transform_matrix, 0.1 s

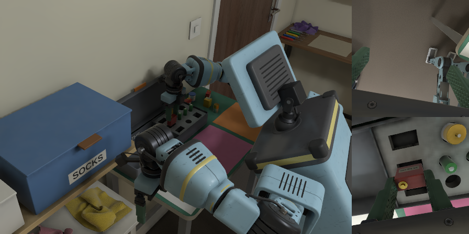R 612 -92 104, 0 1 -100, -17 -99 -1, 39. L 404 450 232, 0 0 -100, 0 -100 0, 110. Base. Camera 112 1002 966, 33 -74 -59, -90 -44 6
right matrix: 0.985 -0.172 0.001 0.612 -0.172 -0.985 0.011 -0.092 -0.001 -0.011 -1.000 0.104; gripper: 0.039
left matrix: 1.000 0.000 0.001 0.404 0.000 -1.000 0.000 0.450 0.001 0.000 -1.000 0.232; gripper: 0.110
base: 0.000 0.000 0.000

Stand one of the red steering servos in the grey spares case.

right matrix: 0.985 -0.172 0.001 0.612 -0.172 -0.985 0.011 -0.092 -0.001 -0.011 -1.000 0.101; gripper: 0.033
